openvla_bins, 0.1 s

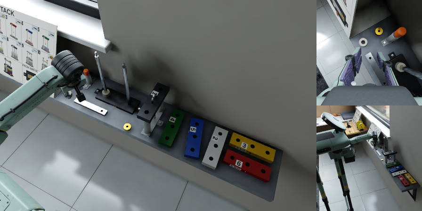R -330 -62 912, -27 22 94, 83 -44 34, 43. Base. Camera 806, 2 -56 -83

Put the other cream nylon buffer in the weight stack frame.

122 124 130 131 114 112 91 128 128 128
